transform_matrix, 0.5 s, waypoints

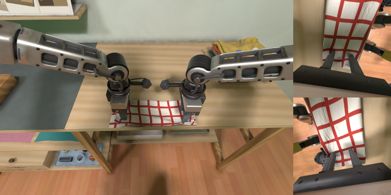R 413 -140 815, 0 0 -100, 100 -3 0, 41. L 424 82 815, 1 0 -100, -100 3 -1, 44. Base. Head 0 50. Camera 117 0 1264, 64 0 -77, 0 -100 0
right matrix: 0.026 1.000 0.000 0.413 1.000 -0.026 -0.004 -0.140 -0.004 0.000 -1.000 0.815; gripper: 0.041
left matrix: -0.030 -0.999 0.011 0.424 -1.000 0.030 0.004 0.082 -0.004 -0.010 -1.000 0.815; gripper: 0.044
base: 0.000 0.000 0.000
head: -0.002 0.873

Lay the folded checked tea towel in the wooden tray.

right matrix: 0.031 1.000 0.001 0.407 1.000 -0.031 0.000 -0.134 0.000 0.001 -1.000 0.811; gripper: 0.042
left matrix: -0.029 -1.000 0.008 0.416 -1.000 0.029 0.008 0.088 -0.008 -0.007 -1.000 0.813
